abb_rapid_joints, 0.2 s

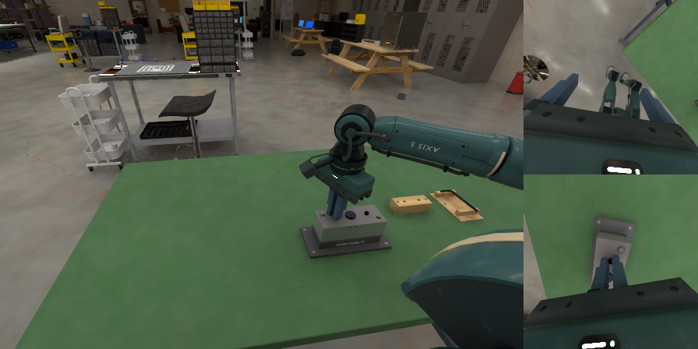R joints 64 83 -62 115 -92 93 120, 370 -397 976, 0 0 -100, 100 1 0, 8. L joints 130 59 -98 104 -62 110 -120, 385 286 1198, -1 0 -100, 20 -98 0, 110. Torso joints 409. Base. Head -31 34. Camera 105 -45 1355, 71 -43 -56, -52 -86 0
T_ROB_R: MoveAbsJ [64.1,83.4,-62.3,115.1,-91.7,92.6,120.3], vmax, fine, tool0;
T_ROB_R: g_MoveTo 8.3;
T_ROB_L: MoveAbsJ [129.6,58.5,-97.9,103.7,-62.5,110.2,-119.6], vmax, fine, tool0;
T_ROB_L: g_MoveTo 110.0;
Set_torso [408.7];
Set_base [0.0,0.0,0.0];
Set_head [-31.1,34.2];

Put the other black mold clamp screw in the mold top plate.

T_ROB_R: MoveAbsJ [63.2,83.1,-61.6,114.5,-91.6,92.7,146.8], vmax, fine, tool0;
T_ROB_R: g_MoveTo 0.0;
T_ROB_L: MoveAbsJ [129.6,58.4,-97.9,103.6,-62.5,110.2,-119.6], vmax, fine, tool0;
Set_base [0.0,0.1,0.0];
